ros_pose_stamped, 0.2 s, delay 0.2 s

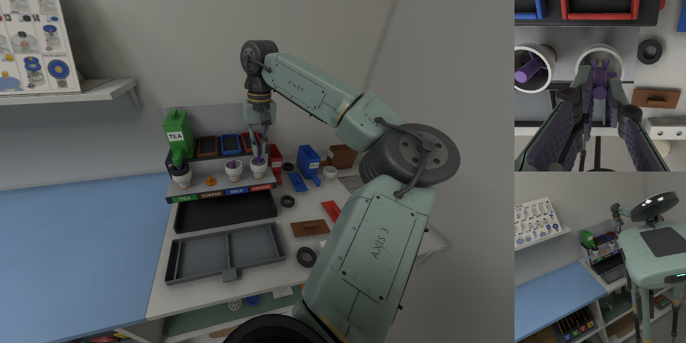R 711 127 263, 0 0 -100, 42 -91 0, 13. Base. Head 13 38. Camera 240 20 546, 77 18 -62, 23 -97 0
pose: {position: {x: 0.7111, y: 0.1269, z: 0.2629}, orientation: {x: -0.976, y: -0.217, z: -0.002, w: 0.001}}
gripper: {position: 0.0129}
base: {forward: 0.0000, left: 0.0000, turn_left: 0.000}
head: {pan: 0.234, tilt: 0.663}

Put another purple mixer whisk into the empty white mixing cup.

pose: {position: {x: 0.7104, y: 0.1265, z: 0.2390}, orientation: {x: -0.976, y: -0.217, z: -0.002, w: 0.001}}
gripper: {position: 0.0075}
base: {forward: 0.0001, left: -0.0001, turn_left: 0.000}
head: {pan: 0.235, tilt: 0.663}
